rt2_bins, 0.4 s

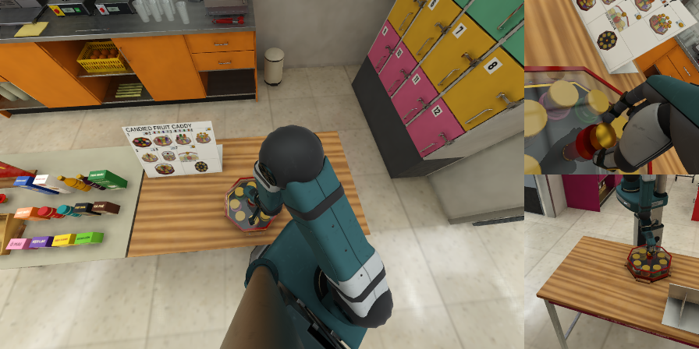R 130 397 126, 0 0 -100, 21 98 0, 21, tips 9 22 125, 21 71 126, 6 45 70. Base. Head 40 66. Camera -14 212 927, 31 26 -91, 64 -77 0

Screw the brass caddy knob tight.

0 128 128 128 128 128 128 255 128 139 128 130 117 127 128 128 128 128 128 128 128 128
